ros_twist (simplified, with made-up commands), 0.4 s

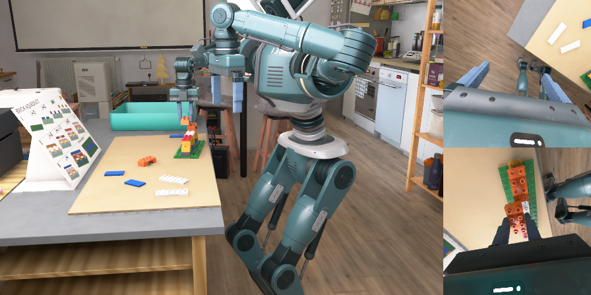R 304 -319 138, 1 0 -100, -88 47 0, 31. L 401 273 302, 1 -1 -100, 0 -100 1, 110. Base. Camera 826 1175 487, -40 -87 -29, -91 42 -2

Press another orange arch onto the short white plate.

right_twist: {linear: {x: -0.019, y: 0.028, z: -0.023}, angular: {x: 0.00, y: -0.01, z: -0.05}}
right_gripper: {position: 0.000}
left_twist: {linear: {x: 0.000, y: 0.000, z: 0.000}, angular: {x: 0.00, y: 0.00, z: 0.00}}
left_gripper: {position: 0.110}
cmd_vel: {linear: {x: 0.000, y: 0.000}, angular: {z: 0.000}}
